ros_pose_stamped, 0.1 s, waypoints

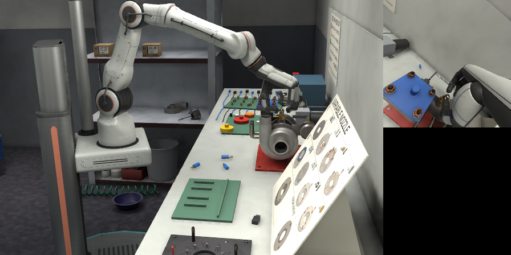R 637 -323 993, 6 -2 -100, 97 -25 6, 10, tips 24 44 155, 25 90 157, 9 62 104, -14 58 91, -30 55 82. Base. Camera 27 -1835 1450, 17 94 -30, 98 -19 -3
pose: {position: {x: 0.6370, y: -0.3233, z: 0.9933}, orientation: {x: 0.790, y: 0.613, z: 0.018, w: 0.025}}
gripper: {position: 0.0102}
thumb: {thumb_x: 0.0244, thumb_y: 0.0443, thumb_z: 0.1545}
index: {index_x: 0.0252, index_y: 0.0897, index_z: 0.1570}
middle: {middle_x: 0.0091, middle_y: 0.0619, middle_z: 0.1038}
ring: {ring_x: -0.0139, ring_y: 0.0579, ring_z: 0.0912}
little: {little_x: -0.0304, little_y: 0.0555, little_z: 0.0815}
base: {forward: 0.0000, left: 0.0000, turn_left: 0.000}

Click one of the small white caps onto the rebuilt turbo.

pose: {position: {x: 0.6368, y: -0.3238, z: 1.0024}, orientation: {x: 0.790, y: 0.613, z: 0.018, w: 0.025}}
thumb: {thumb_x: 0.0242, thumb_y: 0.0437, thumb_z: 0.1545}
index: {index_x: 0.0243, index_y: 0.0899, index_z: 0.1569}
middle: {middle_x: 0.0091, middle_y: 0.0619, middle_z: 0.1058}
ring: {ring_x: -0.0139, ring_y: 0.0570, ring_z: 0.0942}
little: {little_x: -0.0304, little_y: 0.0556, little_z: 0.0837}
base: {forward: 0.0002, left: 0.0002, turn_left: 0.001}
